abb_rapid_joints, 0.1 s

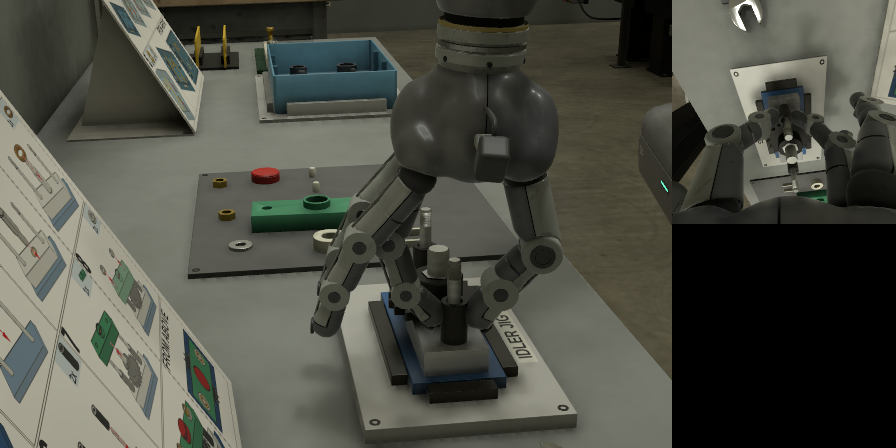R joints -35 17 18 116 -26 55 43, 366 361 934, 6 -1 -100, 100 5 6, 12, tips 0 -17 175, 30 94 176, 0 19 178, -30 95 176. Torso joints 695. Camera 372 994 1231, 12 -93 -35, -99 -12 -2
MoveAbsJ [-35.2,16.7,18.4,115.9,-25.9,54.9,43.2], vmax, fine, tool0;
g_MoveTo 12.2;
Set_thumb [0.0,-17.0,175.0];
Set_index [30.3,94.1,176.4];
Set_middle [0.0,18.5,177.7];
Set_ring [-30.3,94.9,175.9];
Set_torso [695.4];

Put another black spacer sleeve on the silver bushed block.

MoveAbsJ [-35.2,16.6,18.4,115.7,-25.9,55.1,43.1], vmax, fine, tool0;
g_MoveTo 12.7;
Set_thumb [0.0,-18.7,175.1];
Set_index [30.3,94.2,176.4];
Set_middle [0.0,20.2,177.8];
Set_ring [-30.3,95.0,175.9];
